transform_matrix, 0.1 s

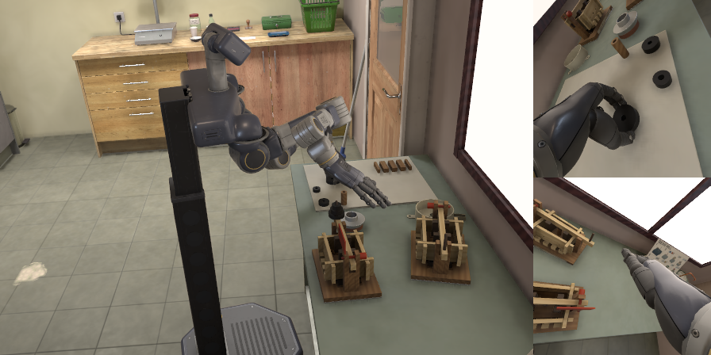R 318 -439 1143, -1 2 -100, 85 -53 -2, 28, tips 56 104 74, 27 141 100, 4 153 102, -18 144 97, -40 121 87. L 506 289 805, 0 0 -100, -29 96 0, 48, tips 15 -16 124, 24 -79 126, 6 -79 125, -10 -40 64, -21 -39 58. Base. Camera -118 -1617 1908, 15 87 -48, 98 -21 -7
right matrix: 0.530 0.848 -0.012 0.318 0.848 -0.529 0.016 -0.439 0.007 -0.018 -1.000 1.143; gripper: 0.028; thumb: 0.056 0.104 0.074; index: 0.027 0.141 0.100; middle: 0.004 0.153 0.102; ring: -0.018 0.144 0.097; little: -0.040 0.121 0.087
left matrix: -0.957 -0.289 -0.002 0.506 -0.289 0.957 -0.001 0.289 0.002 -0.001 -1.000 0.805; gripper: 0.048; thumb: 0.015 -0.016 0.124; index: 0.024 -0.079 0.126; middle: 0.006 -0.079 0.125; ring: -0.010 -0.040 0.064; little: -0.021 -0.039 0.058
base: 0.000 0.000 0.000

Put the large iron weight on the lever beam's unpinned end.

right matrix: 0.530 0.848 -0.012 0.318 0.848 -0.529 0.016 -0.439 0.008 -0.018 -1.000 1.143; index: 0.027 0.144 0.096; middle: 0.005 0.153 0.102; little: -0.040 0.123 0.084
left matrix: -0.957 -0.289 -0.001 0.506 -0.289 0.957 -0.002 0.288 0.002 -0.001 -1.000 0.810; gripper: 0.033; thumb: 0.017 -0.040 0.119; index: 0.023 -0.065 0.124; middle: 0.006 -0.066 0.122; ring: -0.010 -0.040 0.061; little: -0.020 -0.039 0.057
